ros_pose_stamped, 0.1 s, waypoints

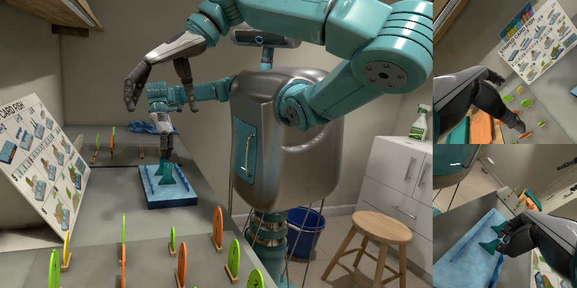R 404 -46 104, 3 6 -100, -8 100 6, 12, tips 15 33 125, 24 60 126, 6 61 126. L 450 289 317, 0 0 -100, -100 0 0, 96, tips 15 12 123, 21 -106 124, 4 -106 125. Base. Camera 512 809 399, -30 -91 -28, -95 29 9
right_pose: {position: {x: 0.4036, y: -0.0460, z: 0.1043}, orientation: {x: -0.040, y: 0.999, z: 0.029, w: 0.018}}
right_gripper: {position: 0.0125}
right_thumb: {thumb_x: 0.0148, thumb_y: 0.0331, thumb_z: 0.1245}
right_index: {index_x: 0.0238, index_y: 0.0604, index_z: 0.1255}
right_middle: {middle_x: 0.0060, middle_y: 0.0607, middle_z: 0.1257}
left_pose: {position: {x: 0.4502, y: 0.2885, z: 0.3172}, orientation: {x: 0.708, y: -0.706, z: 0.001, w: 0.001}}
left_gripper: {position: 0.0960}
left_thumb: {thumb_x: 0.0151, thumb_y: 0.0120, thumb_z: 0.1231}
left_index: {index_x: 0.0212, index_y: -0.1057, index_z: 0.1242}
left_middle: {middle_x: 0.0041, middle_y: -0.1062, middle_z: 0.1253}
base: {forward: 0.0000, left: 0.0000, turn_left: 0.000}

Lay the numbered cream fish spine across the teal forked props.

right_pose: {position: {x: 0.4033, y: -0.0474, z: 0.1093}, orientation: {x: -0.040, y: 0.999, z: 0.029, w: 0.019}}
right_gripper: {position: 0.0196}
right_thumb: {thumb_x: 0.0148, thumb_y: 0.0281, thumb_z: 0.1245}
right_index: {index_x: 0.0238, index_y: 0.0654, index_z: 0.1255}
right_middle: {middle_x: 0.0060, middle_y: 0.0657, middle_z: 0.1257}
left_pose: {position: {x: 0.4500, y: 0.2893, z: 0.3172}, orientation: {x: 0.707, y: -0.707, z: 0.000, w: -0.001}}
base: {forward: -0.0003, left: 0.0003, turn_left: 0.000}
